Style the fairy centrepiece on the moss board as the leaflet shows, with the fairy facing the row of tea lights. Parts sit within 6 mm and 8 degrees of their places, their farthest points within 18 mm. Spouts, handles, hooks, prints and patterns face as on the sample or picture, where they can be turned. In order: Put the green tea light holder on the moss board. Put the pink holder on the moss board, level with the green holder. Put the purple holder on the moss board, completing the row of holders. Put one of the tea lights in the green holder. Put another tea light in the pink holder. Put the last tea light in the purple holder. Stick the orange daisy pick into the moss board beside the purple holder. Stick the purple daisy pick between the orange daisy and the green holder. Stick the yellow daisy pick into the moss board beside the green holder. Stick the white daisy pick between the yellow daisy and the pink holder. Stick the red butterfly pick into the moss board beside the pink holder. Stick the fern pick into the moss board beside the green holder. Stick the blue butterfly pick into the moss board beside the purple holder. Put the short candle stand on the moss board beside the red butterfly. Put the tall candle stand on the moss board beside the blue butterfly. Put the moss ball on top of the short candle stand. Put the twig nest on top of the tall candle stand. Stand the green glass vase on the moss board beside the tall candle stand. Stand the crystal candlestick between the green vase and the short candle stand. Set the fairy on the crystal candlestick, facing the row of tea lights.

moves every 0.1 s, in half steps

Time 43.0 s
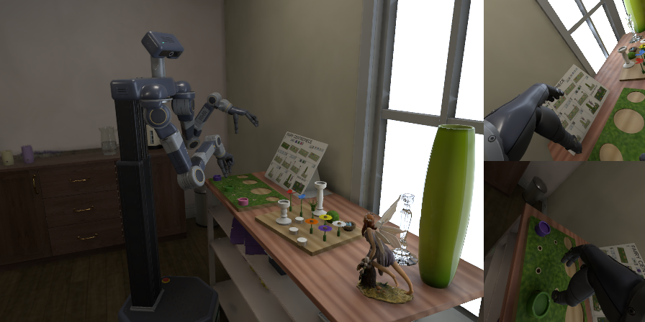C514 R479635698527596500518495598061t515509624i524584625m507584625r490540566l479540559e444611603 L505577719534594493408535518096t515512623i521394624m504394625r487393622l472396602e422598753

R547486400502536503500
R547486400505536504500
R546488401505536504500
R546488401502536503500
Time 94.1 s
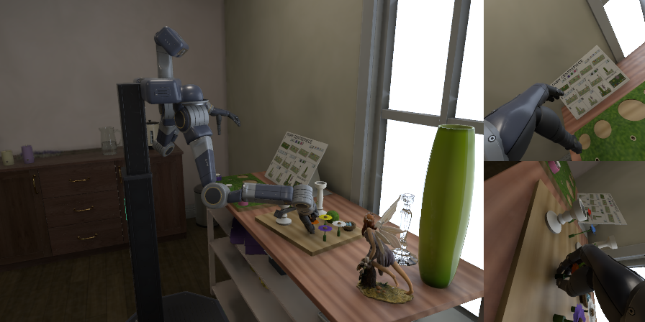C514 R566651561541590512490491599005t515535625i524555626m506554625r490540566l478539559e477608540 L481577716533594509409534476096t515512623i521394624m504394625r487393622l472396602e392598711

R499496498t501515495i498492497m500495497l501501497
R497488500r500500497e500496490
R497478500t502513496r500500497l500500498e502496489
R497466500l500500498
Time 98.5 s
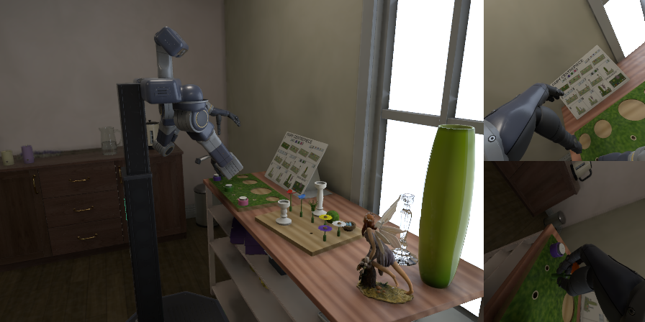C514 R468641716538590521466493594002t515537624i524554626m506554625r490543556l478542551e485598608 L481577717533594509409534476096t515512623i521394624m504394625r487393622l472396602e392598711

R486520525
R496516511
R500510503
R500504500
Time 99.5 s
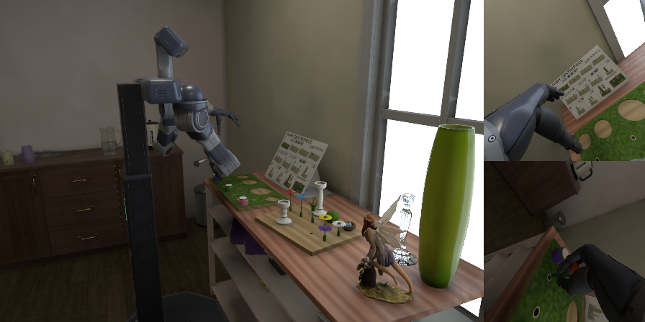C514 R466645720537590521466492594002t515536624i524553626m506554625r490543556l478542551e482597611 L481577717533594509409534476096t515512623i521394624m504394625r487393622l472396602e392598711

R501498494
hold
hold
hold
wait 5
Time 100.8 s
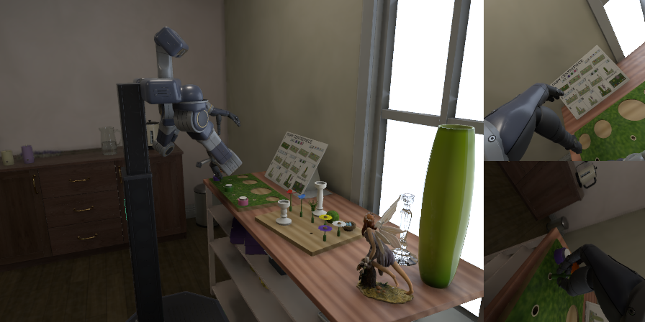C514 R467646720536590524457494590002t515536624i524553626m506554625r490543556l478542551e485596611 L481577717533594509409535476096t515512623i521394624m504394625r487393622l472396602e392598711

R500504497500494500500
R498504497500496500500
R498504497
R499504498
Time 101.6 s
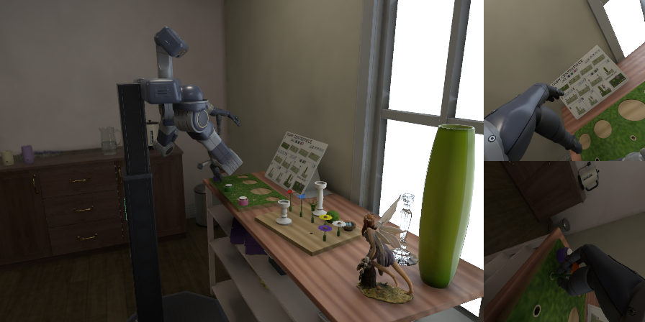C514 R467648720536590524455494589002t515536624i524553625m506554625r490543556l478542551e485596611 L481577717533594509409534476096t515512623i521394624m504394625r487393622l472396602e392598711

R499504498
R498504497
R499506496
R500508497
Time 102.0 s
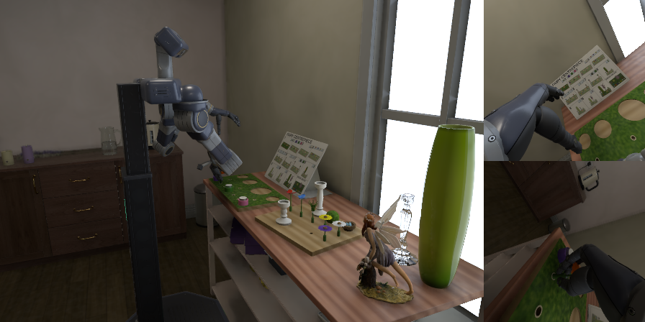C514 R467649720536590524455494589002t515536624i524553625m506554625r490543556l478542551e485596611 L481577717533594509409534476096t515512623i521394624m504394625r487393622l472396602e392598711

R500510497
R498512497
R499512496
R500512497
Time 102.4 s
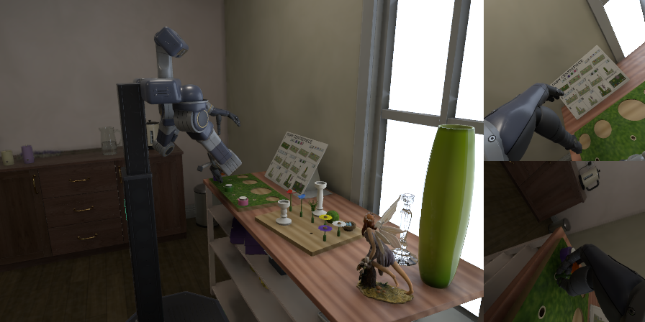C514 R467651720536590524455494589002t514536624i524553625m506554625r490543556l478542551e484597611 L481577717533594509409534476096t515512623i521394624m504394625r487393622l472396602e392598711

R500510497
hold
hold
R500502497t503515495i498492497m500495497
R498498497t501506499i499497499m500498499
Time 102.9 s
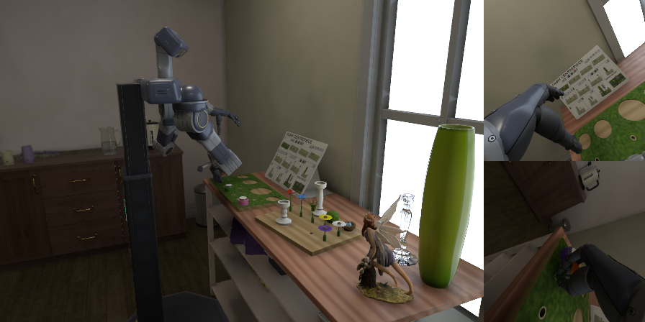C514 R467651720536590524455494589003t514536624i524553625m506554625r490543556l478542551e484597611 L481577717533594509409534476096t515512623i521394624m504394625r487393622l472396602e392598711

R490490493t500499500i500501500m500501500
R478480487t500498500i500502500m500502500
R464468479t500497500i500503500m500502500
R457458470t500496500i500505500m500501499
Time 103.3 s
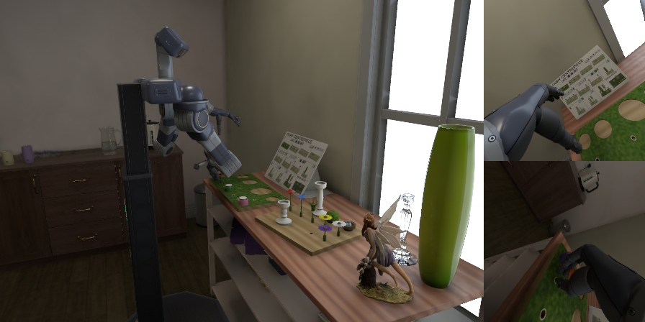C514 R462646717536590524455494589008t515533625i524555625m506557626r490543556l478542551e484598610 L481577717533594509409534476096t515512623i521394624m504394625r487393622l472396602e392598711

R472452453t500490500i500513500m500511500r500498503l500499503
R498450437500502500500t500492500i500512500m500511500r500498506
R535462426500504500500i500510500m500510500r500498506l501497504e525522436
R565476426500504500500m500504500r500500503l501499505e525522426
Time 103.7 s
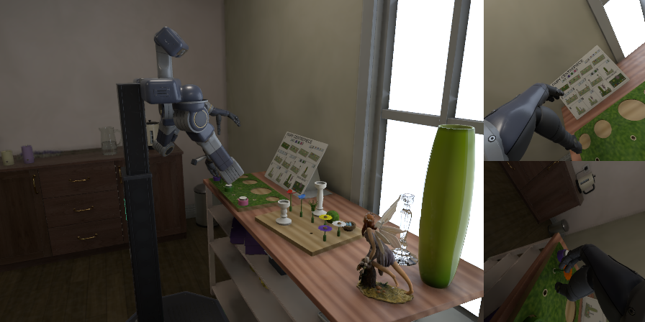C514 R464637704536590524457493590029t514525625i524568625m506569626r490540562l479539555e487603599 L481577717533594509409535476096t515512623i521394624m504394625r487393622l472396602e392598711

R579484428500506500500r500500502
R583486430500506500500r500500502
R583486430497508500500l500500502
R581486432497508500500r500500502
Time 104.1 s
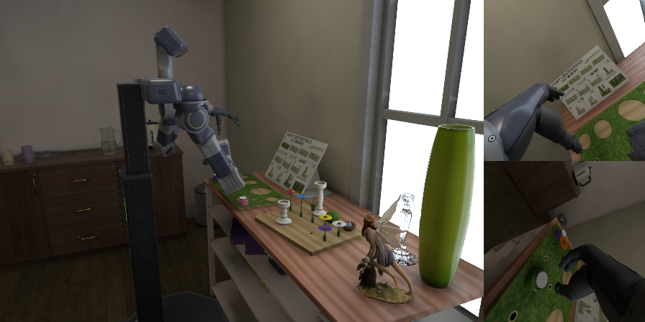C514 R482634689537590522462493592030t514524625i524569625m506569626r490540564l479539559e488608582 L481577717533594509409535476096t515512623i521394624m504394625r487393622l472396602e392598711

R584488432499508498500r500500502
R584488432500510500500r500500502
R581488432500510500500e490508447
R581486432500510500500e492504453
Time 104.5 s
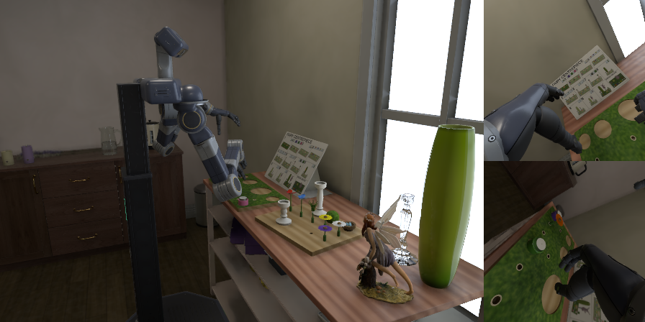C514 R501631674538590520468492594030t514524625i524569625m506569626r490540566l479539559e485611569 L481577717533594509409535476096t515512623i521394624m504394625r487393622l472396602e392598711

R583486430500510500500e489504458
R580488430500508500500e488502464
R576488428497508500500e488502467
R572486423497510500500e486500471
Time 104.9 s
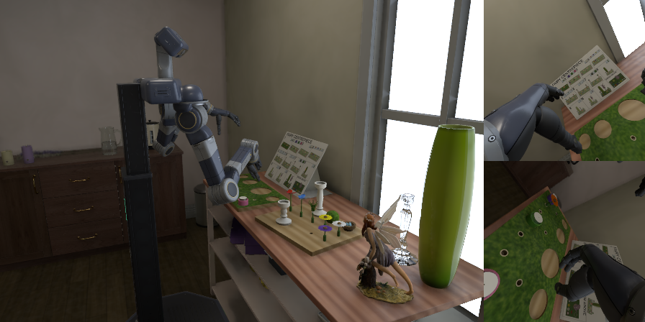C514 R519629659539590517474493596030t514524625i524569625m506569626r490540566l479539559e482612560 L481577717533594509409534476096t515512623i521394624m504394625r487393622l472396602e392598711

R567486420500510500500e483502470
R564486415500510500500
R558486411500508500500
R552486409500508500500
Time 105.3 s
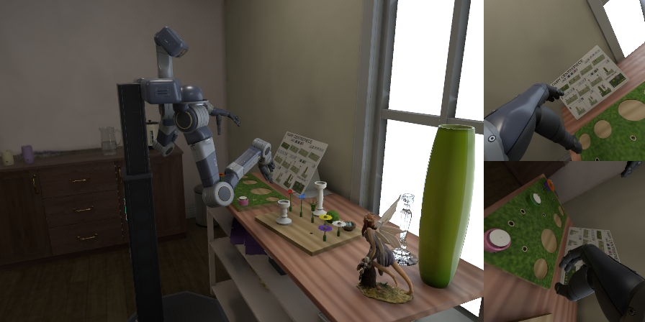C514 R533626640541590515481492598030t514524625i524569625m506569626r490540566l479539559e477613554 L481577717533594509409534476096t515512623i521394624m504394625r487393622l472396602e392598711

R546486405500510500500
R537486410498510501500
R521492442
hold
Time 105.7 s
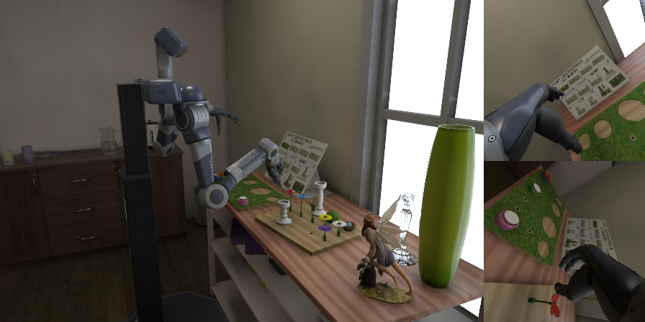C514 R539623624541590513486492599030t514524625i524569625m506569626r490540566l479539559e472613550 L481577716533594509409535476096t515512623i521394624m504394625r487393622l472396602e392598711

hold
hold
hold
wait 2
R497500500
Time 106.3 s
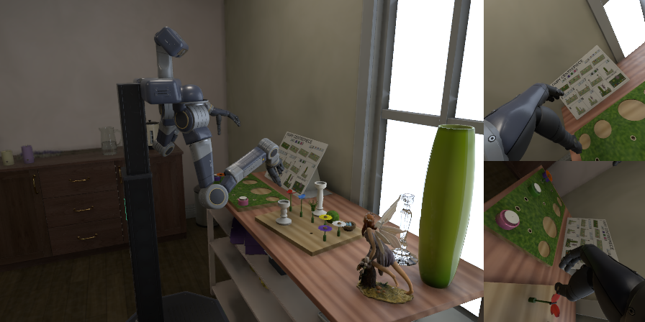C514 R539624625541590512486493599030t514524625i524569625m506569626r490540566l479539559e473613550 L481577716533594509409534476096t515512623i521394624m504394625r487393622l472396602e392598711

hold
hold
hold
R514494455502504499500
R527490412502508499500e480500483
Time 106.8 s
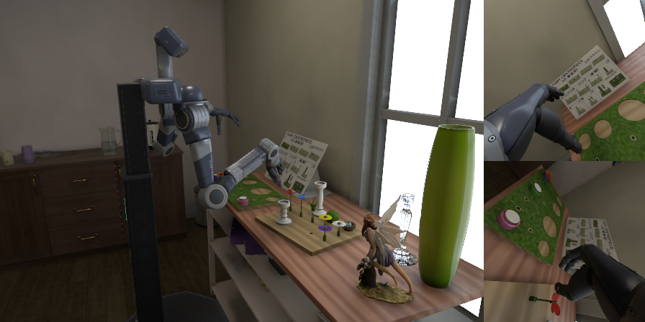C514 R541623621541590512487493599030t514524625i524569625m506569626r490540566l479539559e471613550 L481577717533594509409534476096t515512623i521394624m504394625r487393622l472396602e392598711

R528488394503508500500e480498477
R525488394500508500500e486496478
R522488396500508500500e492496479
R522488396500508500500e496494475
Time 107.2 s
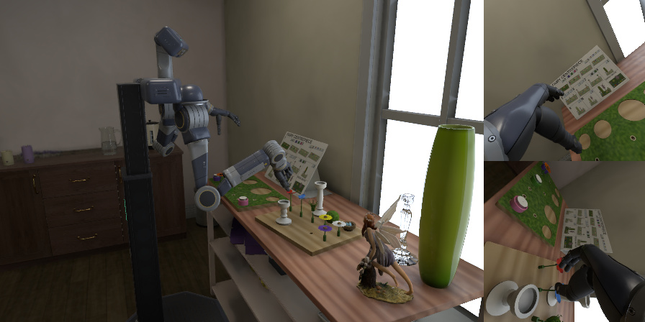C514 R547621598542590511493491599030t514524625i524569625m506569626r490540566l479539559e467613546 L481577716533594509409535476096t515512623i521394624m504394625r487393622l472396602e392598711

R522488396500510500500e501490472
R522488396498510501500
R522488396498510501500
R522488396500510500500
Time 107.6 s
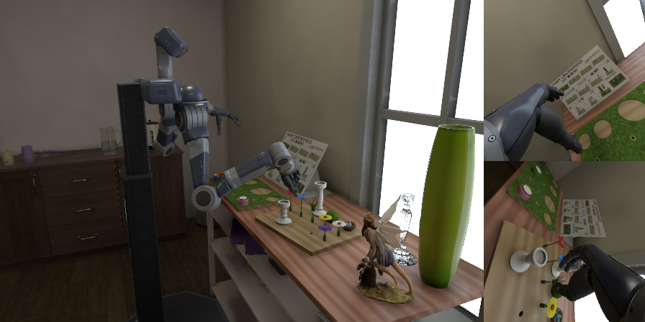C514 R552618575542590508501491600030t514524625i524569625m506569626r490540566l479539559e468610539 L481577716533594509409534476096t515512623i521394624m504394625r487393622l472396602e392598711

R522494396500508500500
R520500397500508500500
R521516402500508500500e505480466
R520534410500506500500
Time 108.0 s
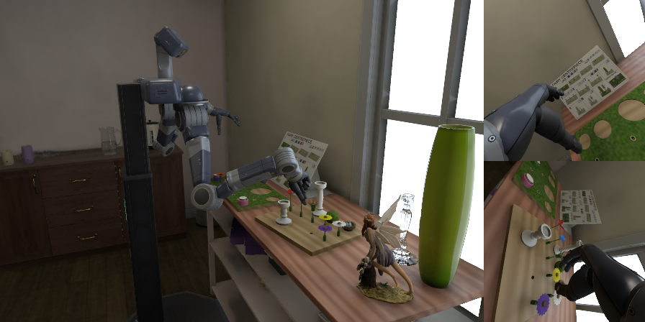C514 R557619553543590506507491599030t514524625i524569625m506569626r490540566l479539559e469606532 L481577716533594509409534476096t515512623i521394624m504394625r487393622l472396602e392598711

R514564439498504501500
R510588470498504501500
R514588492
R521570502
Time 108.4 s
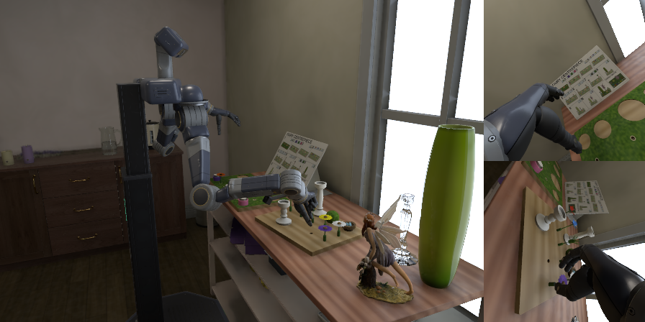C514 R561636544542591505509491599030t514524625i524569625m506569626r490540566l479539559e469607533 L481577716533594509409534476096t515512623i521394624m504394625r487393622l472396602e392598711

R522550503
R521532502
R516516501
R508508501
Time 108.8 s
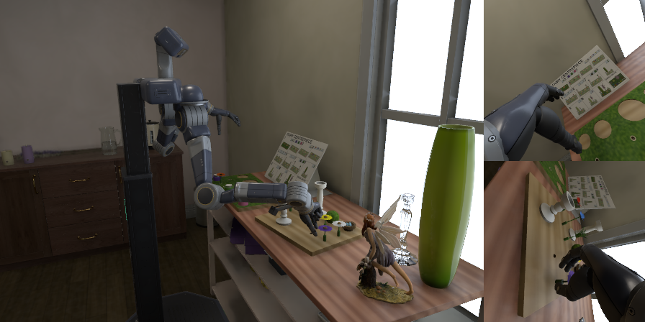C514 R566644544542591504509491599030t514524625i524569625m506569626r490540566l479539559e472606533 L481577716533594509409534476096t515512623i521394624m504394625r487393622l472396602e392598711

hold
hold
hold
hold
hold
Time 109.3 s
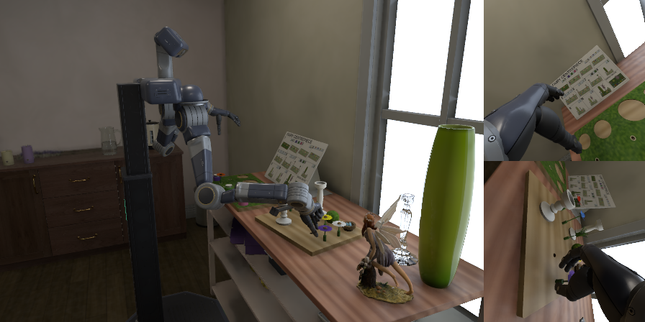C514 R566645544542591504509491599030t514524625i524569625m506569626r490540566l479539559e472606533 L481577716533594509409534476096t515512623i521394624m504394625r487393622l472396602e392598711

R508504501
R517510502
R521514502
R523516500500502497500
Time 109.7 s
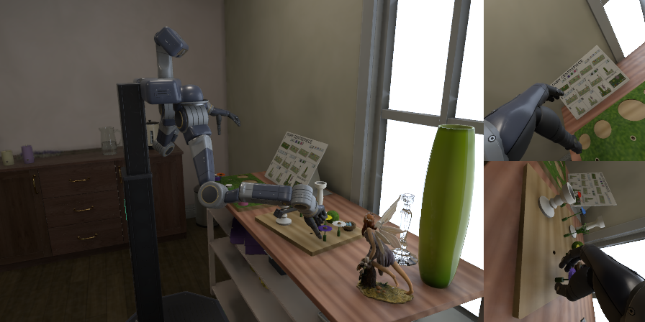C514 R570647545542591504510491599030t514524625i524569625m506569626r490540566l479539559e475605533 L481577716533594509409534476096t515512623i521394624m504394625r487393622l472396602e392598711

R523518500
R523516500
R518512501
R511508502
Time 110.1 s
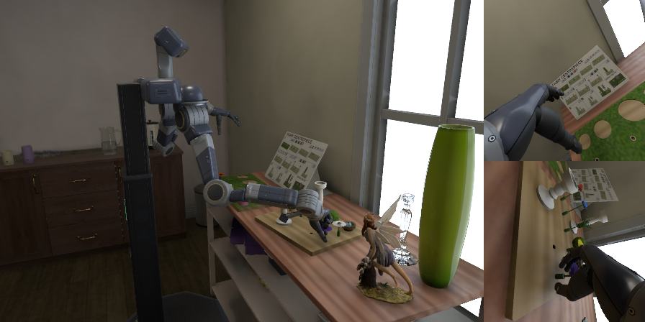C514 R575651545543590504510491599030t514524625i524569625m506569626r490540566l479539559e480604533 L481577716533594509409534476096t515512623i521394624m504394625r487393622l472396602e392598711

hold
hold
hold
hold
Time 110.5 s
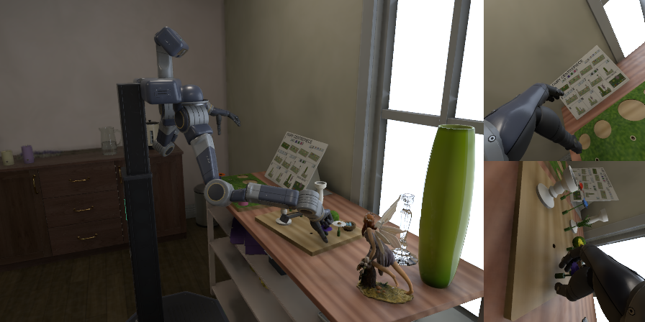C514 R575651545543590504510491599030t514524625i524569625m506569626r490540566l479539559e480603533 L481577716533594509409534476096t515512623i521394624m504394625r487393622l472396602e392598711

hold
hold
hold
Rt501505500i500496500m500495500
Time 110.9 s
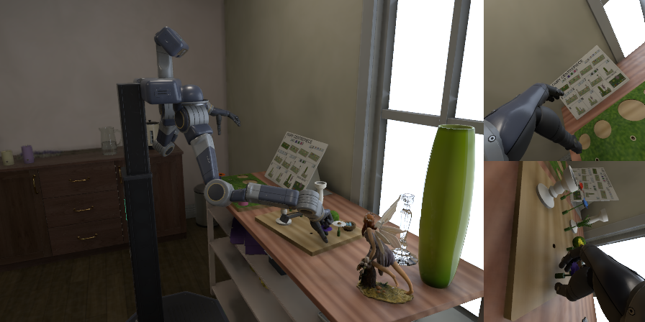C514 R575651545543590504510491599030t514525625i524569625m506569626r490540566l479539559e480603533 L481577716533594509409534476096t515512623i521394624m504394625r487393622l472396602e392598711

Rt501506500i500495500m500494500
Rt500506500
Rt500505500i500495500m500494500
Rt500505500i500495500m500494500
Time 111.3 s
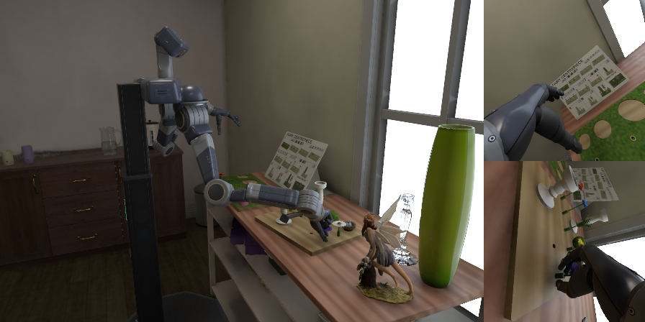C514 R575651545543590504510491599016t515531625i524563625m506562626r490540566l479539559e480603533 L481577716533594509409534476096t515512623i521394624m504394625r487393622l472396602e392598711

Rt500505500i500495500m500494500
Rt500505500i500495500m500494500
Rt500505500i500495500m500494500
Rt500500499i500495500m500494500
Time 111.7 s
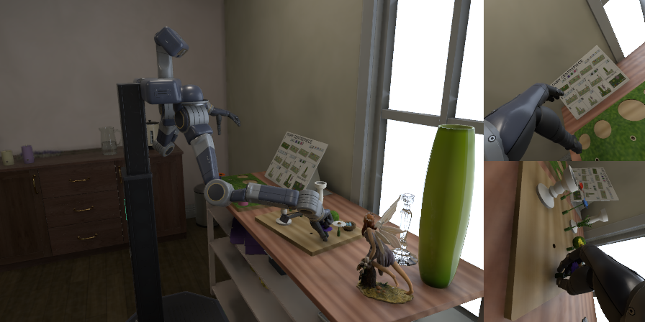C514 R575651545543590504510491599006t515535625i524557626m506556626r490540566l479539559e480603533 L481577716533594509409534476096t515512623i521394624m504394625r487393622l472396602e392598711

Rt500500499i500495500m500500499
Rt500506498i499498499m500497498
Rt501515496i499497498m499495497r500500498l500500499
Rt502521494i498494497m499491496r500500497l500500497
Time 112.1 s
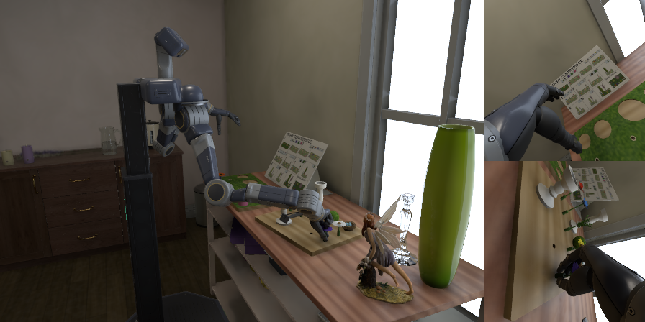C514 R575651545543590504510491599004t515536624i524556625m506555626r490540565l479539559e480603533 L481577716533594509409534476096t515512623i521394624m504394625r487393622l472396602e392598711

Rt502519494l501500497
Rt502514496i498494498m500493497r500500497
R498490501i498493498r500500497l501501498
R498478501l500500498e500494490
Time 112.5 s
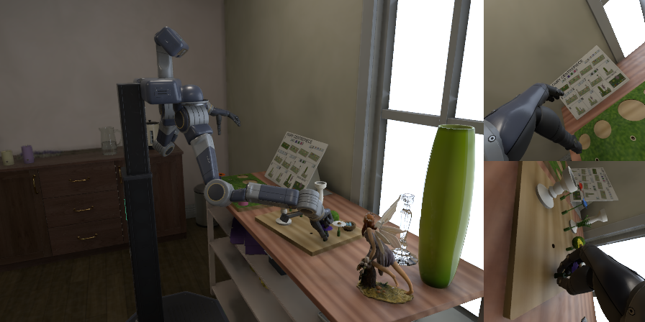C514 R575650545543590504510491599003t515537625i524556625m506554626r490540561l479540556e480603533 L481577716533594509409534476096t515512623i521394624m504394625r487393622l472396602e392598711

R498464501r500500497l500500498
R497452502r500500497l500500498
R495438506
R491426512r500501497l500501498
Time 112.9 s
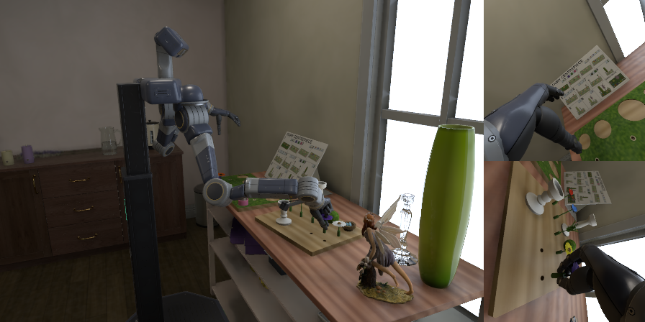C514 R575638546543590504510491599003t515537625i524556626m507554626r491540559l479540553e480602531 L481577716533594509409534476096t515512623i521394624m504394625r487393622l472396602e392598711

R481418524500498500500
R472414539500494500500
R462426559500492500500t502515495i499493497r499501499l500501499e492502496
R453442570501488502500t502517494i498492496m499492496l500501499
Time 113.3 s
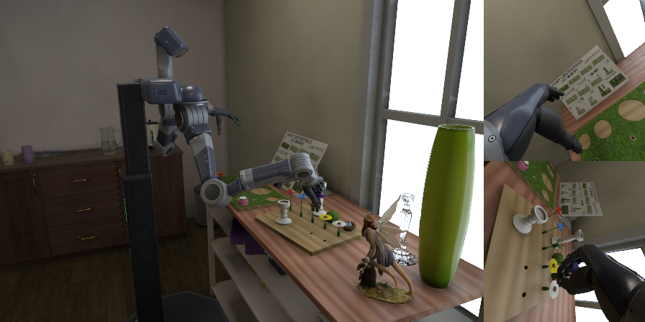C514 R568621556543590505506491599003t515537625i524556625m507554626r490541557l478541552e478602530 L481577716533594509409534476096t515512623i521394624m504394625r487393622l472396602e392598711

R447460580501484502500t502519493i498491496m499491496r499501499
R445474584500480500500r500502499
R444486585500478500500t502519493
R442494586501478502500
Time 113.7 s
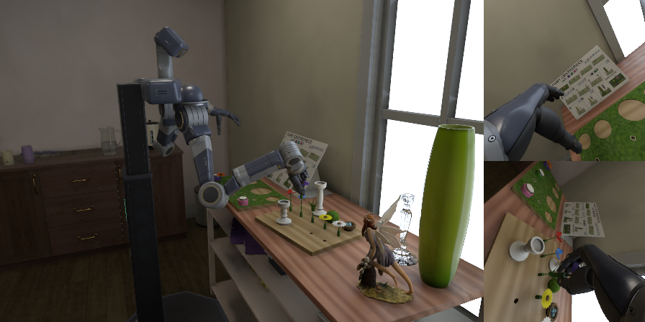C514 R556616575542590512491492599003t515537624i524556625m506554626r490543556l478542551e475606534 L481577716533594509409534476096t515512623i521394624m504394625r487393622l472396602e392598711

R442498586501478502500t502516494m500492496e487514522
R443500588500478500500t502513496i499493498m500494497e488512521
R443500588500478500500t502514495m499493497e492512523
R442498586501478502500e495512524
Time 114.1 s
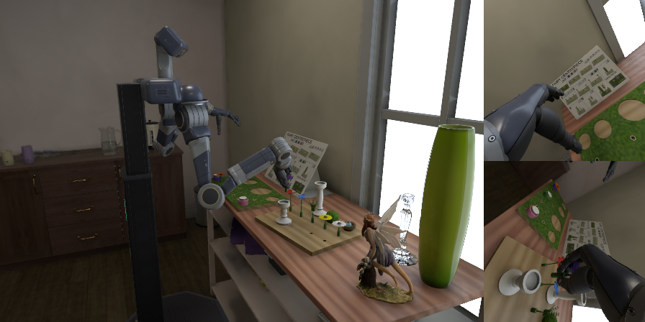C514 R543616595539590518474492596003t515537624i524556626m506554626r490543556l478542551e472609539 L481577716533594509409534476096t515512623i521394624m504394625r487393622l472396602e392598711

R442498586503478500500e498510521
R442500586502478499500m500494497
R444500585500478500500
R444498585501478502500
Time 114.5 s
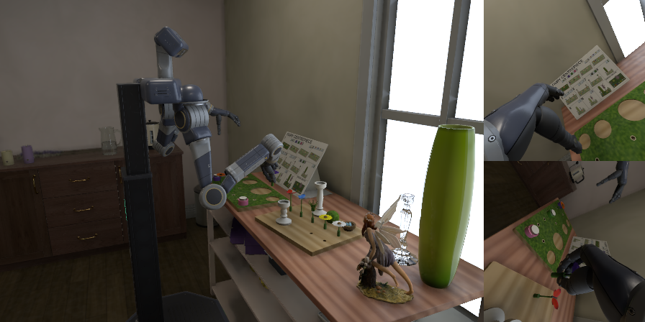C514 R531616615535590525459491591003t515537624i525556626m506554626r490543556l478542551e473611544 L481577716533594509409534476096t515512623i521394624m504394625r487393622l472396602e392598711

R444498585501480502500
R442500586500478500500
R442498586502478499500
R444498585503478500500t501514495i497492497m500493497e539490516
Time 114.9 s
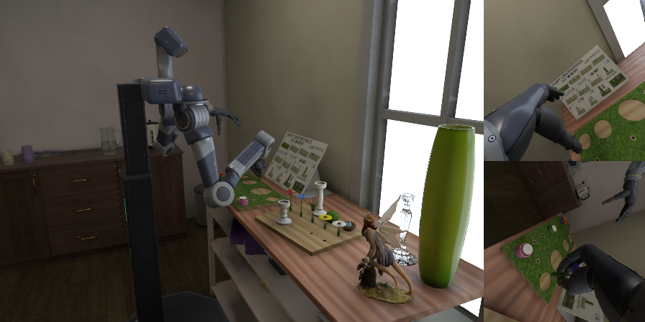C514 R518616634530590530444491583003t515537624i525556626m506554626r490543556l478542551e478611548 L481577717533594509409534476096t515512623i521394624m504394625r487393622l472396602e392598711

R444498585501478502500t501516494i497491496m499493496
R444500585500478500500t501518494i497490496m499492496
R445500586502480499500t502519493i498489496m499491496
R445498586503480500500m500492496
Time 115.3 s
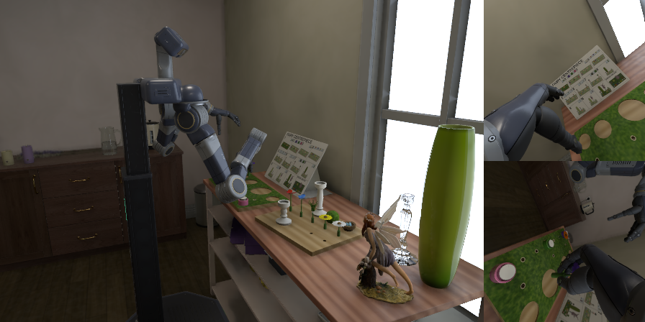C514 R505616654525591534431491572002t515538624i524556625m506554626r490543556l478542551e489607555 L481577717533594509409534476096t515512623i521394624m504394625r487393622l472396602e392598711

R444498585503478500500
R444498585503478500500
R445500586500478500500
R445500586500478500500e542466573
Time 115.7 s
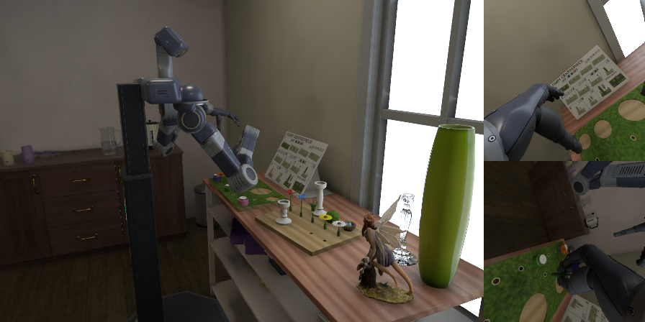C514 R493617673518591538420491560002t515538624i524556625m506554626r490543556l478542551e500602569 L481577717533594509409534476096t515512623i521394624m504394625r487393622l472396602e392598711

R445504586503480500500e531468574
R446512585503480500500
R448524581503480500500
R452538576503482500500
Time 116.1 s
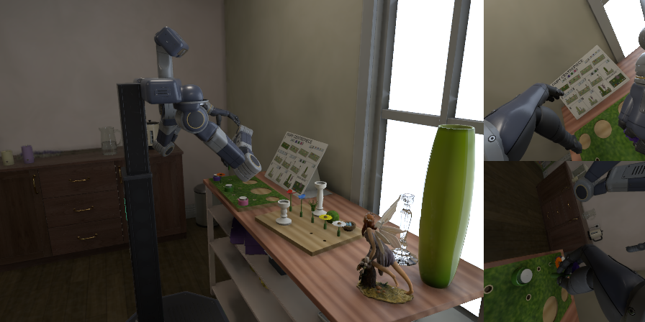C514 R480621692512591541412491546002t515538624i524556625m506554626r490543556l478542551e504595586 L481577717533594509409534476096t515512623i521394624m504394625r487393622l472396602e392598711

R459558566503488500500
R467574552503492500500
R478576534
R489570518502498499500
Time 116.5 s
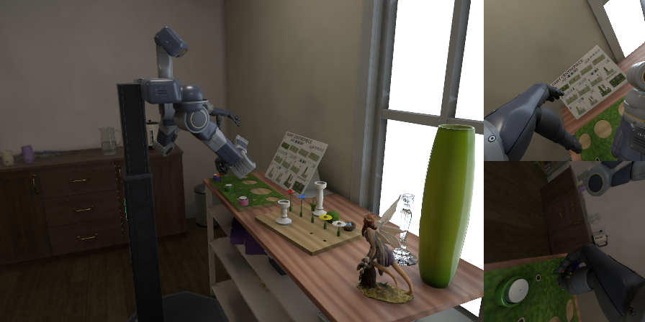C514 R473636703509591541409490541002t515538624i524556625m506554626r490543556l478542551e499595597 L481577717533594509409534476096t515512623i521394624m504394625r487393622l472396602e392598711

R495556506
R497542500t502516494i498491496m499493496
R499526498t501513496i498492497m500495498
R500514497
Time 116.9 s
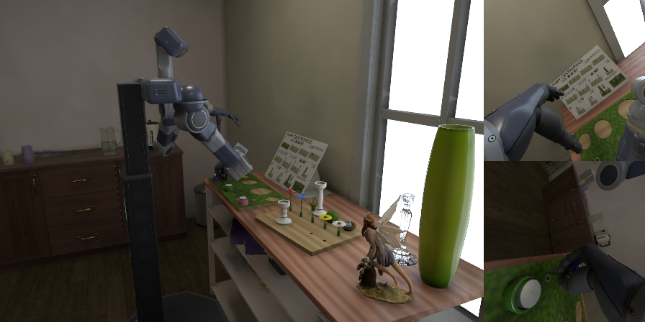C514 R473645704509590542409491541003t515537625i524556625m506554626r490543556l478542551e495598598 L481577717533594509409534476096t515512623i521394624m504394625r487393622l472396602e392598711

hold
Rm499494497
R499498498
hold
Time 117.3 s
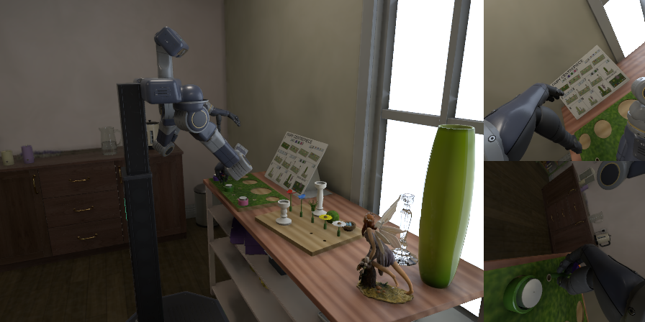C514 R473645704509590542409490541003t515537625i524556625m506554626r490543556l478542551e495598598 L481577717533594509409534476096t515512623i521394624m504394625r487393622l472396602e392598711

hold
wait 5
R500502497499502496500e507496500
R500504497501504492500e508496497
R502504496501504492500
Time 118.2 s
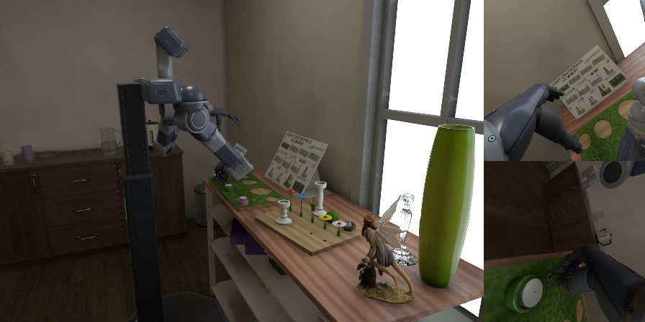C514 R473646704513590542410493542003t515537625i524556625m506554626r490543556l478542551e496597598 L481577717533594509409534476096t515512623i521394624m504394625r487393622l472396602e392598711

R501504494501504494500
R499506496
R499506498502500499500
R500504500
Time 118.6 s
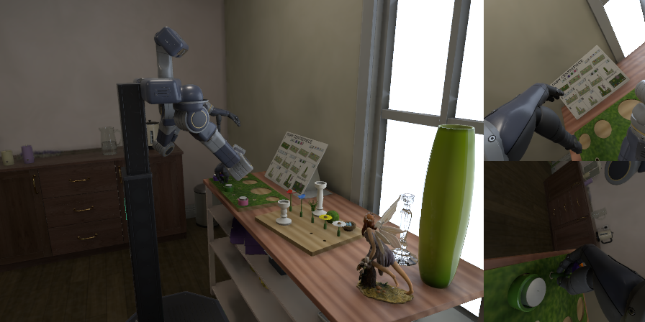C514 R474647704516589542410495544003t515537625i524556625m506554626r490543556l478542551e496598597 L481577717533594509409534476096t515512623i521394624m504394625r487393622l472396602e392598711

R497502500
R497502500
R499502498
R499502498
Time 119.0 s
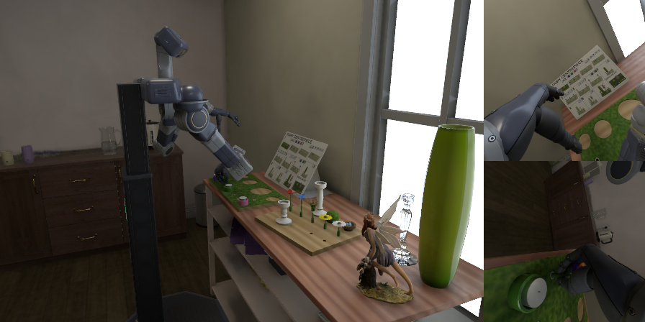C514 R474648704516589542410495544003t515537625i524556625m506554626r490543556l478542551e496598597 L481577717533594509409534476096t515512623i521394624m504394625r487393622l472396602e392598711

R499504498
hold
R499504496
R499508496
